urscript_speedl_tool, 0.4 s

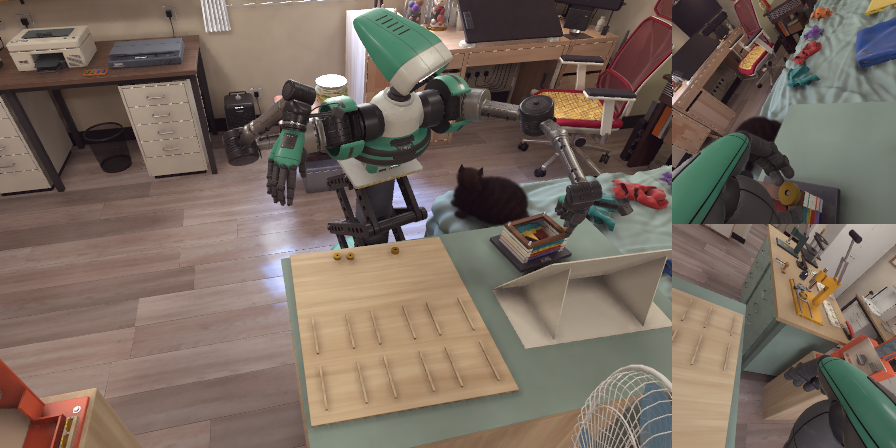R -101 616 841, 0 100 0, -27 0 -96, 96, tips 15 -12 123, 21 106 124, 4 106 125, -13 107 122, -28 104 102. L 684 823 914, 1 100 0, -51 0 -86, 29, tips 15 -25 124, 24 -69 125, 6 -69 125, -10 -40 66, -22 -39 59. Base. Camera 925, 0 66 75, 100 0 0

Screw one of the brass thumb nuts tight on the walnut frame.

speedl(in_tool([0.000, 0.000, 0.000, 0.00, 0.00, 0.00]), a=5) # right
rq_move(0) # right
set_thumb([0.000, 0.000, 0.000]) # right
set_index([0.000, 0.000, 0.000]) # right
set_middle([0.000, 0.000, 0.000]) # right
set_ring([0.000, 0.000, 0.000]) # right
set_little([0.000, 0.000, 0.000]) # right
speedl(in_tool([0.000, 0.002, 0.004, 0.00, 0.00, -0.67]), a=5) # left
rq_move(178) # left
set_thumb([0.000, 0.000, 0.000]) # left
set_index([0.000, 0.000, 0.000]) # left
set_middle([0.000, 0.000, 0.000]) # left
set_ring([0.000, 0.000, 0.000]) # left
set_little([0.000, 0.000, 0.000]) # left
set_base([0.000, 0.000, 0.000])
